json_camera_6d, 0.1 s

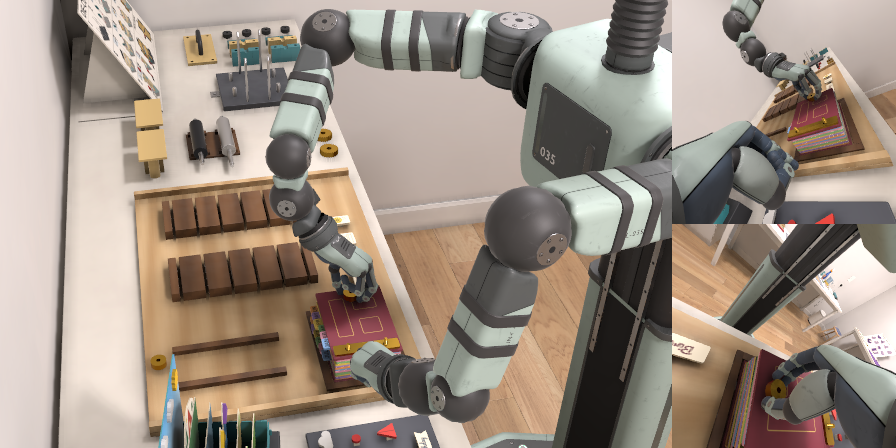R 26 112 1521, -1 80 60, 95 19 -24, 22, tips 13 21 105, 20 55 105, 5 56 105, -9 34 55. L 63 225 1336, 4 51 86, 68 61 -40, 0, tips 18 -36 68, 15 -37 104, 5 -36 63, -8 -34 56. Base. Camera 1087, 1 -80 -60
{"right": {"position": [0.026, 0.112, 1.521], "rotation": [0.310, -0.569, 0.761, 0.951, 0.192, -0.244], "gripper": 0.022, "thumb": [0.013, 0.021, 0.105], "index": [0.020, 0.055, 0.105], "middle": [0.005, 0.056, 0.105], "ring": [-0.009, 0.034, 0.055]}, "left": {"position": [0.063, 0.225, 1.336], "rotation": [0.733, -0.599, 0.323, 0.679, 0.615, -0.401], "gripper": 0.000, "thumb": [0.018, -0.036, 0.068], "index": [0.015, -0.037, 0.104], "middle": [0.005, -0.036, 0.063], "ring": [-0.008, -0.034, 0.056]}, "base": [0.000, 0.000, 0.000]}

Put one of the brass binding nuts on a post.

{"right": {"position": [0.026, 0.112, 1.521], "rotation": [0.310, -0.569, 0.761, 0.951, 0.192, -0.244], "gripper": 0.004, "thumb": [0.014, 0.037, 0.100], "index": [0.019, 0.050, 0.103], "middle": [0.005, 0.049, 0.102], "ring": [-0.009, 0.034, 0.053]}, "left": {"position": [0.063, 0.225, 1.336], "rotation": [0.733, -0.599, 0.323, 0.679, 0.616, -0.400], "gripper": 0.000, "thumb": [0.019, -0.037, 0.068], "index": [0.014, -0.039, 0.104], "middle": [0.005, -0.036, 0.063], "ring": [-0.008, -0.034, 0.056]}, "base": [0.000, 0.000, 0.000]}
